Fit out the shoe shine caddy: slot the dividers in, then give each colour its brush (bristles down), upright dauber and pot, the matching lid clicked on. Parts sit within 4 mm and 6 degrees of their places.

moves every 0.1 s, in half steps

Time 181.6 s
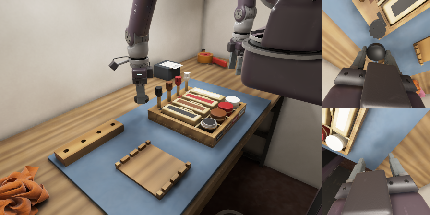C530 R580584469500600500491500600070e582457465 L481594426500600500512500401054e504480395

L529488398498462499500
L557496409498462499500
L582498428498462499500
L598496450499462497500
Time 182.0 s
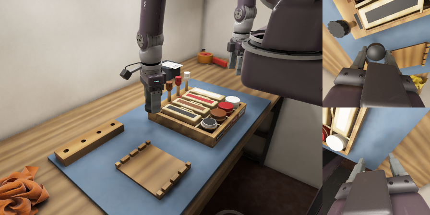C530 R580584469500600500491500600070e582457465 L494593408499600500540500408054e507470390

L606496465501470498500
L608498472500484500500
L609498474499502497500
Re499500502 L609498474499520497500e577494508
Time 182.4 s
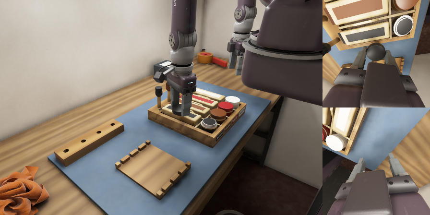C530 R580584469500600500491500600070e582457465 L518592402500600500546500411054e520466393

L605500475500520500500
L598502477500502500500
L577502483499486497500
L548504488499482497500
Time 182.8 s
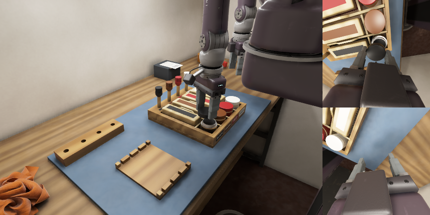C530 R580584469500600500491500600070e582457465 L537592398500600500547500411054e536465394

R499498497 L524508491501484498500
L510510495501486498500
L503508497500466500500
L501504498500432500500
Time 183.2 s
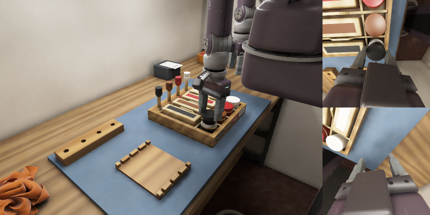C530 R580584469500600500491500600070e581457465 L539594398500600500566500425054e539467395

L503500499500410500500
L501498498500404500500
L501498496500402500500
L499498496500402500500
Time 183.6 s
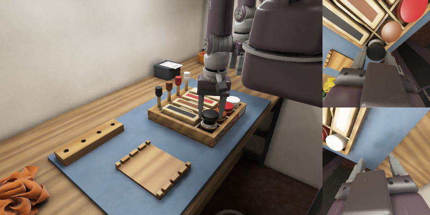C530 R580584469500600500491500600070e582457465 L539594398500600500599500489054e539467396

L499500497500426500500
L501500498500466500500
Le511504440
Le509504440
Le510504438
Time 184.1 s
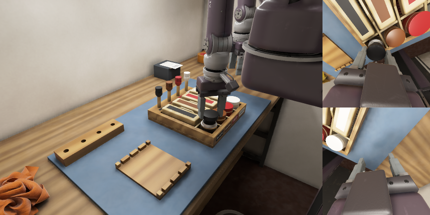C530 R580584469500600500491500600070e581457465 L539594398500600500599500514054e539467396

L499498497500498500500
Le511506440
Le509504440
Le513504439
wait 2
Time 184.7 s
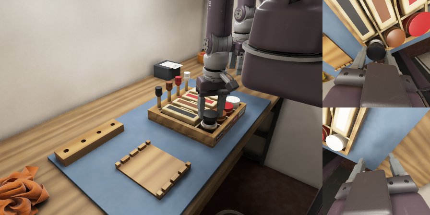C530 R580584469500600500491500600070e581457465 L539594398500600499599500515054e539467396

L501512496
L501524496
L501524498
L501518498
